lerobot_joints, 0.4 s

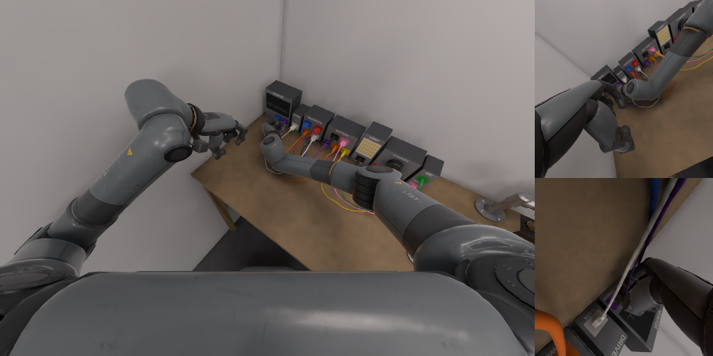R joints 52 19 -80 55 -27 -50 15, 746 -63 858, 76 -63 -15, 58 77 -28, 0, tips 19 40 123, 24 57 122, 6 50 120, -12 33 68. L joints 19 47 -22 143 48 -86 25, 456 104 1032, 3 -4 -100, -79 61 -5, 19, tips 17 -22 107, 26 -71 109, 6 -44 75, -13 -40 67. Torso joints 674. Base. Head 0 58. Camera 119 0 1414, 53 0 -85, 0 -100 0
{"right_j1.pos": 52.1, "right_j2.pos": 18.9, "right_j3.pos": -80.0, "right_j4.pos": 55.0, "right_j5.pos": -26.6, "right_j6.pos": -50.1, "right_j7.pos": 15.1, "right_grip.pos": 0, "right_thumb_x.pos": 19.4, "right_thumb_y.pos": 39.5, "right_thumb_z.pos": 123.3, "right_index_x.pos": 24.5, "right_index_y.pos": 57.0, "right_index_z.pos": 121.9, "right_middle_x.pos": 5.6, "right_middle_y.pos": 50.3, "right_middle_z.pos": 120.0, "right_ring_x.pos": -12.4, "right_ring_y.pos": 32.8, "right_ring_z.pos": 67.7, "left_j1.pos": 19.3, "left_j2.pos": 46.8, "left_j3.pos": -21.8, "left_j4.pos": 143.2, "left_j5.pos": 47.6, "left_j6.pos": -86.0, "left_j7.pos": 25.2, "left_grip.pos": 20, "left_thumb_x.pos": 16.9, "left_thumb_y.pos": -21.6, "left_thumb_z.pos": 107.1, "left_index_x.pos": 26.1, "left_index_y.pos": -70.7, "left_index_z.pos": 108.9, "left_middle_x.pos": 5.6, "left_middle_y.pos": -44.1, "left_middle_z.pos": 74.7, "left_ring_x.pos": -13.1, "left_ring_y.pos": -40.0, "left_ring_z.pos": 66.5, "t1.pos": 674.0, "forward.pos": 0.0, "left.pos": 0.0, "turn_left.pos": 0.0, "pan.pos": -0.1, "tilt.pos": 58.1}

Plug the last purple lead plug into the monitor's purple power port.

{"right_j1.pos": 52.3, "right_j2.pos": 18.8, "right_j3.pos": -80.0, "right_j4.pos": 53.9, "right_j5.pos": -26.7, "right_j6.pos": -49.1, "right_j7.pos": 15.5, "right_grip.pos": 0, "right_thumb_x.pos": 20.8, "right_thumb_y.pos": 54.6, "right_thumb_z.pos": 117.6, "right_index_x.pos": 23.4, "right_index_y.pos": 41.9, "right_index_z.pos": 114.7, "right_middle_x.pos": 5.6, "right_middle_y.pos": 55.0, "right_middle_z.pos": 122.7, "right_ring_x.pos": -12.7, "right_ring_y.pos": 33.1, "right_ring_z.pos": 67.1, "left_j1.pos": 19.4, "left_j2.pos": 46.7, "left_j3.pos": -21.9, "left_j4.pos": 143.0, "left_j5.pos": 47.6, "left_j6.pos": -86.0, "left_j7.pos": 25.2, "left_grip.pos": 20, "left_thumb_x.pos": 16.1, "left_thumb_y.pos": -21.2, "left_thumb_z.pos": 106.9, "left_index_x.pos": 25.8, "left_index_y.pos": -70.8, "left_index_z.pos": 108.8, "left_middle_x.pos": 5.6, "left_middle_y.pos": -44.4, "left_middle_z.pos": 73.8, "left_ring_x.pos": -13.2, "left_ring_y.pos": -40.0, "left_ring_z.pos": 66.7, "t1.pos": 674.0, "forward.pos": 0.0, "left.pos": 0.0, "turn_left.pos": 0.0, "pan.pos": -0.1, "tilt.pos": 58.1}
